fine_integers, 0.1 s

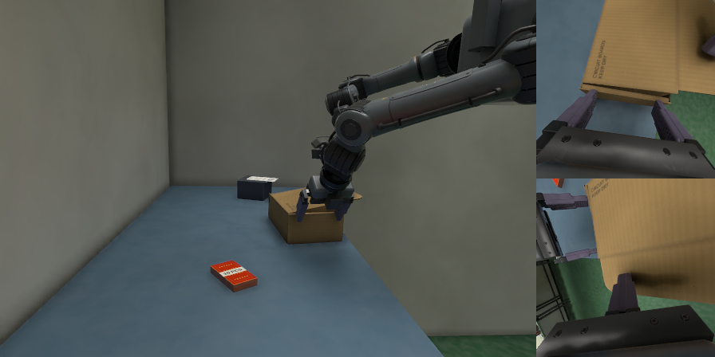R 440 -15 130, 8 50 -86, 10 -86 -50, 0. L 538 98 83, 9 -59 -80, -99 -14 0, 94. Base. Camera 723 914 325, -6 -98 -18, -100 6 3
43987,-1512,12951,-26103,-992,-1345,0,53794,9848,8251,19970,-17328,6693,9382,0,0,0

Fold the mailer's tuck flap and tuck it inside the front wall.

42226,-1955,9855,-26152,-899,-987,130,53333,9904,6996,20189,-17443,6387,9400,-5,16,0
